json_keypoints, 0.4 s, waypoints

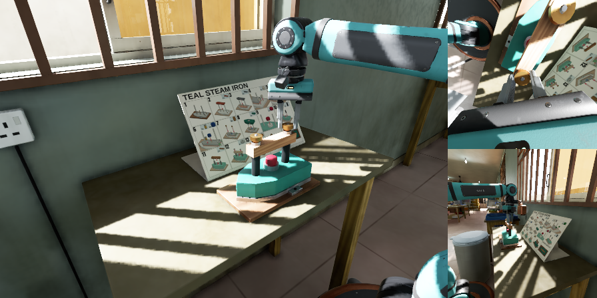R 416 149 195, 0 0 -100, 66 75 0, 30. Camera -101 584 448, 82 -37 -44, -43 -90 -5
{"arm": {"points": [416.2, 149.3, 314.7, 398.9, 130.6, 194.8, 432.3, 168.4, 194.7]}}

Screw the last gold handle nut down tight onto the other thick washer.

{"arm": {"points": [415.3, 149.2, 313.3, 404.9, 150.4, 193.3, 425.3, 149.0, 193.3]}}
